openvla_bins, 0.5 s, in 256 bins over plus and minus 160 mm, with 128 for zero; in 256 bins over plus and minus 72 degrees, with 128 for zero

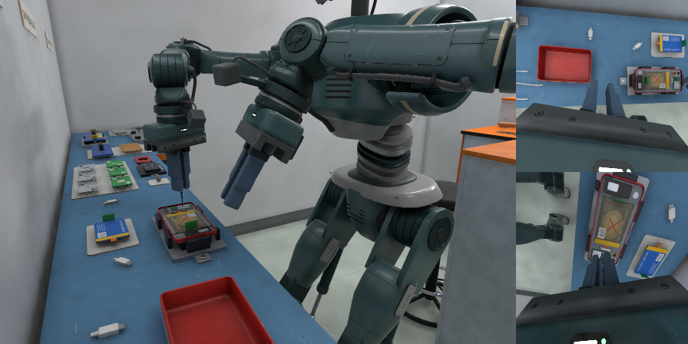R -151 22 662, 3 96 28, -60 24 -76, 9. L -34 31 451, -47 88 13, -25 -27 93, 16. Base. Camera 290, -2 -96 -28

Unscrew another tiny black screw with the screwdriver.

129 128 129 129 169 140 0 128 128 128 128 128 128 36 128 128 128
